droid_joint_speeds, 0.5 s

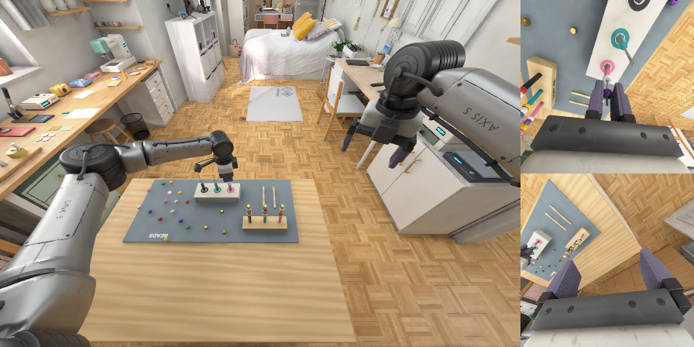R joints 112 5 -98 54 -69 98 -131, 624 -13 431, 0 0 -100, 0 -100 0, 94. L joints 86 58 -99 87 89 -78 -17, 555 406 147, 0 -1 -100, 72 69 -1, 15. Torso joints 374. Base. Camera 227 41 701, 56 35 -75, 53 -85 0

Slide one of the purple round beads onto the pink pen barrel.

[0.00, 0.00, 0.00, 0.00, 0.00, 0.00, 0.00, 0.00, -0.08, -0.02, -0.01, -0.03, -0.05, 0.08, 0.00, 0.70, 0.000, 0.000, 0.000, 0.000]
